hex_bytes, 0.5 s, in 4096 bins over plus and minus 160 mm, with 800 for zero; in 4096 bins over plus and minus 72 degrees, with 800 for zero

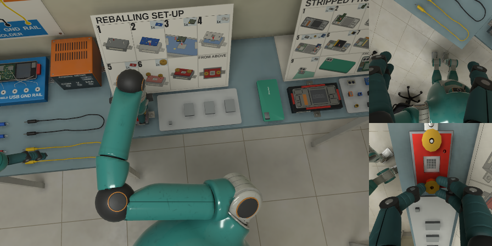R -142 934 315, -1 100 0, -14 0 99, 15, tips 0 -16 145, 12 17 147, -12 15 145. L -415 713 81, 0 100 0, 81 0 58, 126, tips 0 75 145, 12 -74 147, -12 -74 147. Base. Camera 987, 0 96 28, 100 0 0

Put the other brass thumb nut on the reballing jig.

7FB8027FD7FA8025ECCC88006D486D8009118538008E9845800800800800800800000800800800800800800800800800800800800
